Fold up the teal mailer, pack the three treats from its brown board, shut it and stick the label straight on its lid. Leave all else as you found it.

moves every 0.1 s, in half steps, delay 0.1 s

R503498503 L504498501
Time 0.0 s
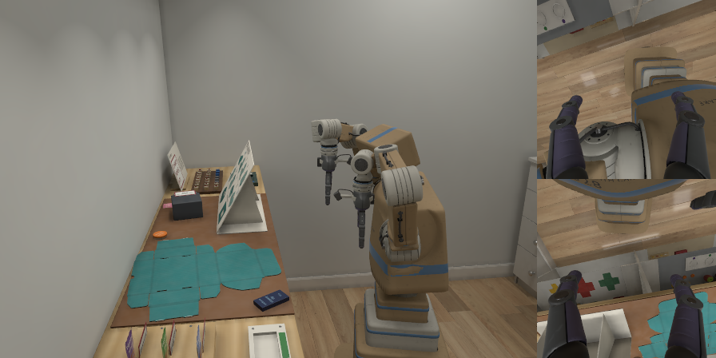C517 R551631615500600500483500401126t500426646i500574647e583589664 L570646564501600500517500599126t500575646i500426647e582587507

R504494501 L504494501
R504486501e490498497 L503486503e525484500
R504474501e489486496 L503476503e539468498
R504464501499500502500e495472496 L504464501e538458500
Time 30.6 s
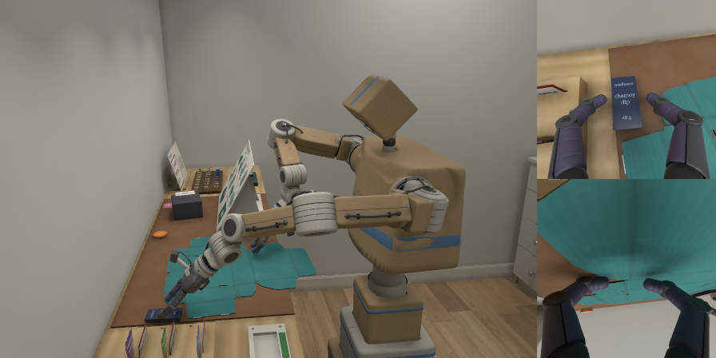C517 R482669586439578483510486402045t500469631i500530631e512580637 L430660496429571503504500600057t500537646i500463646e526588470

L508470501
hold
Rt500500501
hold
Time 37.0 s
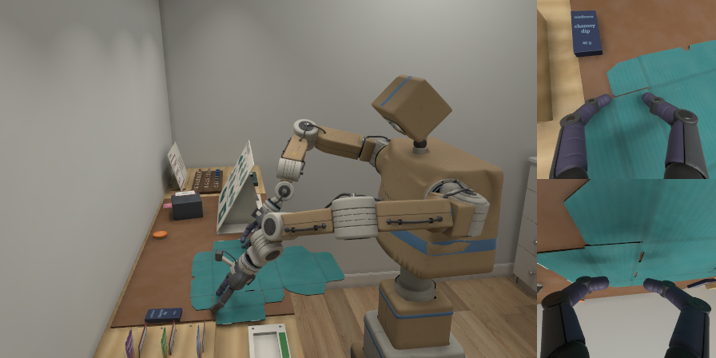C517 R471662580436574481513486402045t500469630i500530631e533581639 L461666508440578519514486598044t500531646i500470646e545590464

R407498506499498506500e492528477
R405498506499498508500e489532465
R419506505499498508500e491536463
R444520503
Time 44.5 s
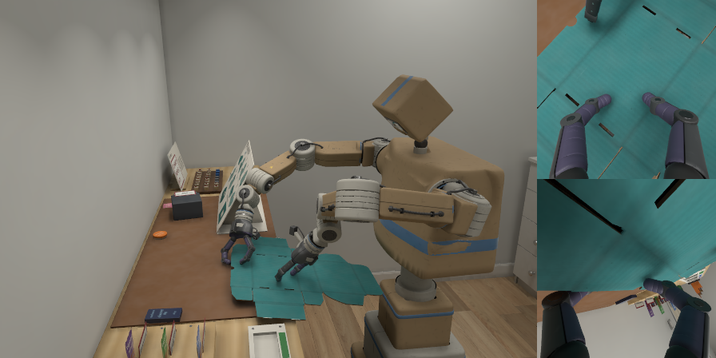C517 R470667556482572433575466444044t500469630i500530631e530598632 L510666537453581534570511570045t500531646i500470647e546581466

R516496501 L498510500499500492500
L496510500499498486500
L492510501501486488500
L486510503501474492500
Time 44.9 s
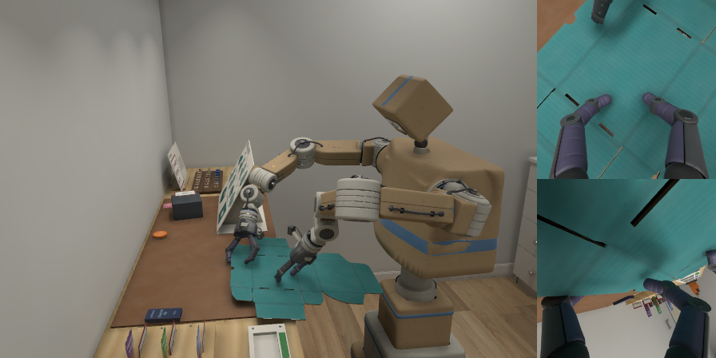C517 R473667556482572433575466444045t500469630i500530631e530597635 L509666537457584533569507572044t500532646i500471646e546580467

L482510504501468494500t500499500i500497502
L480510504500464496500i500495502
L478512504500464496500i500493503
L478512502498466496500i500492503
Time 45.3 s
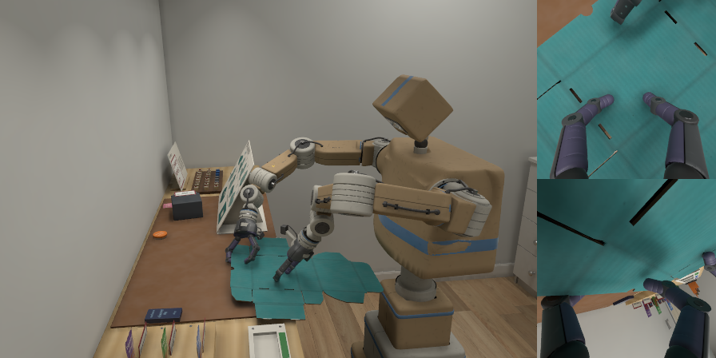C517 R473667556482572433575466444045t500468630i500530631e530597635 L506666538453585524551504586041t500532646i500474645e545580475

L476512500498466498500t500499501i500491503
L474512498498466498500i500490503
L474514496498464498500i500490503
L476514496498464498500i500491502
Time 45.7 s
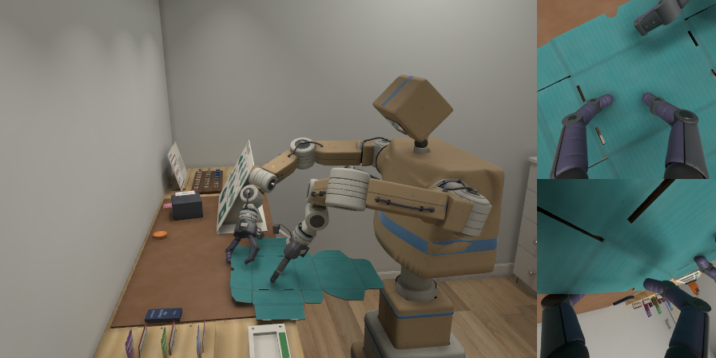C517 R473667556482572433575466444045t500468630i500530631e530598635 L502666539452586514533503595042t500531646i500472647e544580482

Rt500502499 L476514496498464498500i500491501
L476512494498466498500
L475512492498466498500
Rt500503498 L477512492498466498500t500501501i500495501
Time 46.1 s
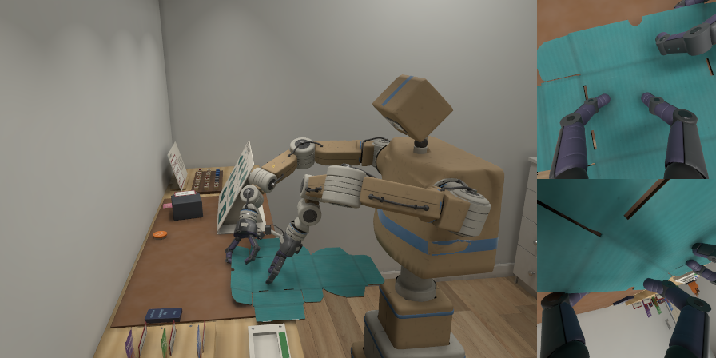C517 R473667556482572433575466444046t500468631i500530631e530597635 L497666539452588503508502600046t500530646i500467647e543581490

L485512493498478498500t500502501
Li500497501
Li500499500
Lt500502501
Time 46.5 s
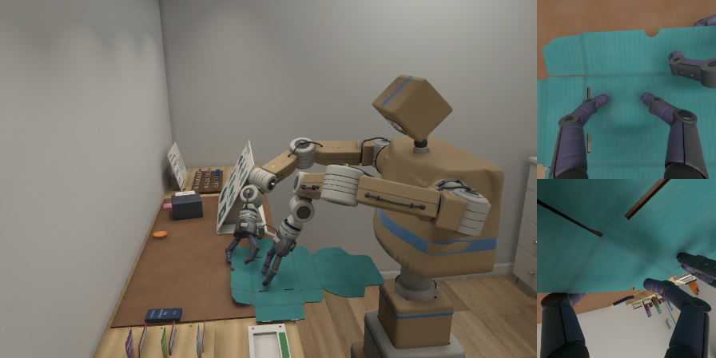C517 R473667556482572433575466444045t500468630i500530631e530597635 L494666538453588495493501600048t500530646i500465647e543583496

Rt500503498 Li500501500
Li500499500
R508490501506498503500 L502514496t500497499i500507498
R522472502517490508500t500503499 L502516496t500492498i500514497
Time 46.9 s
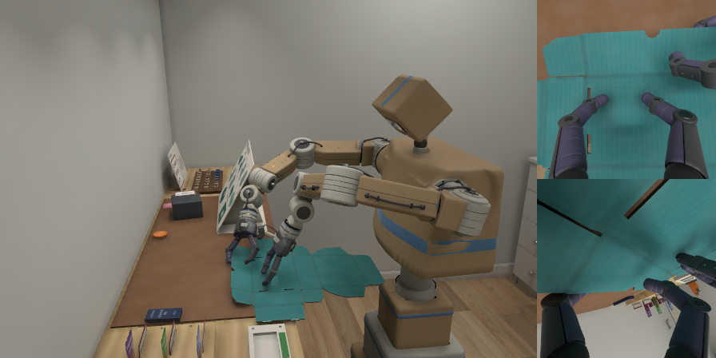C517 R473667556482572433575466444045t500468630i500530631e530597635 L494666538453588496493501600048t500530646i500465647e543583496

R536458503529484513500e505426486 L503518494t500488497i500521495
R550458504533480515500 Lt500488497i500520495
R556468507531480513500t500504499 Lt500504502i500493502
R561480511525482508500 Lt500507503
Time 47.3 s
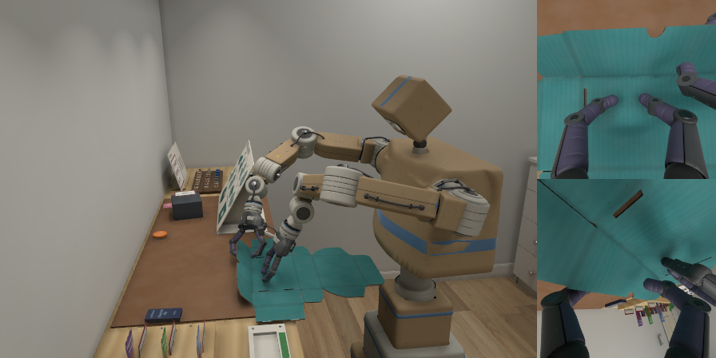C517 R479661558483581444583481448046t500468631i500530631e531585634 L494667539453588497493500600026t500526644i500483643e543583495

R561490513518488504500 Lt500507503
R563504516510494501500t500504499 Lt500506503i500492502
R544510522 Li500493502
R505508533t500504499i500501500 Li500492502
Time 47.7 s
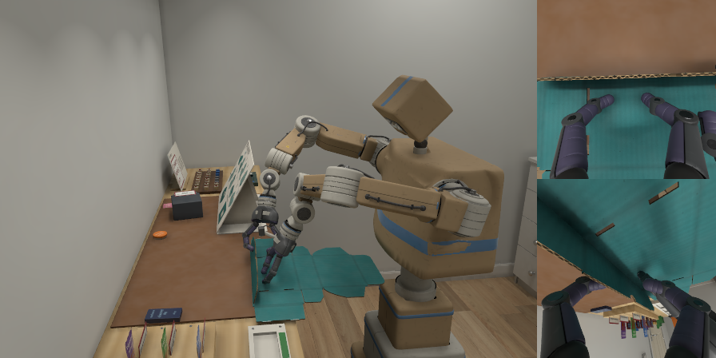C517 R491659560484587453588491454045t500468631i500530631e534577636 L494667538452588497493500600039t500530645i500474645e543583495

R468502541 Lt500505502i500492502
R454500544 Lt500506502
R460500547 Li500492502
R475504554t500501500 Li500491502
